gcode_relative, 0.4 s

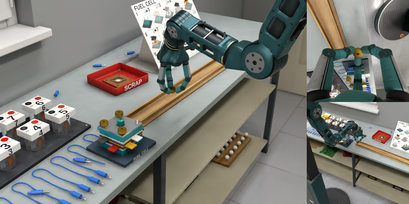R 513 -85 130, 0 0 -100, -77 64 0, 17, tips 0 -16 150, 15 8 150, -14 8 150. Base. Camera -174 933 744, 53 -70 -48, -80 -60 0

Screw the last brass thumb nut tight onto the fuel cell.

G91 G1 X2.7 Y84.5 Z10.7 A0.1 B0.1 C20.8 S44.6
